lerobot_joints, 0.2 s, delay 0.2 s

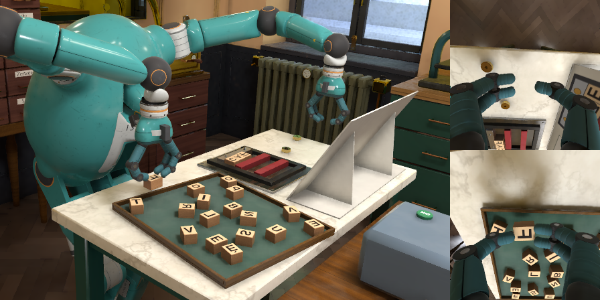R joints 126 91 -106 124 -78 73 155, 417 -288 63, 0 0 -100, 19 98 0, 27, tips 0 -24 130, 12 21 131, -12 21 131. L joints 116 73 -95 78 -73 82 20, 581 340 81, 0 0 -100, 99 -13 0, 28, tips 0 23 130, 12 -22 131, -12 -22 131. Torso joints 416. Base. Camera 1077 -1113 523, -47 81 -34, 85 52 6
{"right_j1.pos": 126.2, "right_j2.pos": 90.9, "right_j3.pos": -106.0, "right_j4.pos": 123.7, "right_j5.pos": -78.5, "right_j6.pos": 73.0, "right_j7.pos": 155.2, "right_grip.pos": 22, "right_thumb_x.pos": 0.0, "right_thumb_y.pos": -23.8, "right_thumb_z.pos": 129.7, "right_index_x.pos": 11.5, "right_index_y.pos": 20.6, "right_index_z.pos": 130.7, "right_middle_x.pos": -11.5, "right_middle_y.pos": 20.7, "right_middle_z.pos": 130.5, "left_j1.pos": 116.0, "left_j2.pos": 73.4, "left_j3.pos": -95.3, "left_j4.pos": 78.1, "left_j5.pos": -73.1, "left_j6.pos": 82.0, "left_j7.pos": 19.5, "left_grip.pos": 23, "left_thumb_x.pos": 0.0, "left_thumb_y.pos": 23.3, "left_thumb_z.pos": 129.9, "left_index_x.pos": 11.5, "left_index_y.pos": -22.2, "left_index_z.pos": 130.9, "left_middle_x.pos": -11.5, "left_middle_y.pos": -22.2, "left_middle_z.pos": 130.9, "t1.pos": 415.6, "forward.pos": 0.0, "left.pos": 0.0, "turn_left.pos": 0.0}

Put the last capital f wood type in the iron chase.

{"right_j1.pos": 128.1, "right_j2.pos": 83.3, "right_j3.pos": -104.9, "right_j4.pos": 123.0, "right_j5.pos": -76.6, "right_j6.pos": 72.7, "right_j7.pos": 127.5, "right_grip.pos": 10, "right_thumb_x.pos": 0.0, "right_thumb_y.pos": -14.3, "right_thumb_z.pos": 125.2, "right_index_x.pos": 11.5, "right_index_y.pos": 13.1, "right_index_z.pos": 127.6, "right_middle_x.pos": -11.5, "right_middle_y.pos": 13.3, "right_middle_z.pos": 127.5, "left_j1.pos": 116.1, "left_j2.pos": 73.5, "left_j3.pos": -95.3, "left_j4.pos": 78.2, "left_j5.pos": -73.1, "left_j6.pos": 82.0, "left_j7.pos": 19.6, "left_grip.pos": 22, "left_thumb_x.pos": 0.0, "left_thumb_y.pos": 23.9, "left_thumb_z.pos": 129.9, "left_index_x.pos": 11.5, "left_index_y.pos": -22.3, "left_index_z.pos": 130.9, "left_middle_x.pos": -11.5, "left_middle_y.pos": -22.3, "left_middle_z.pos": 130.8, "t1.pos": 415.3, "forward.pos": -0.1, "left.pos": 0.2, "turn_left.pos": 0.0}
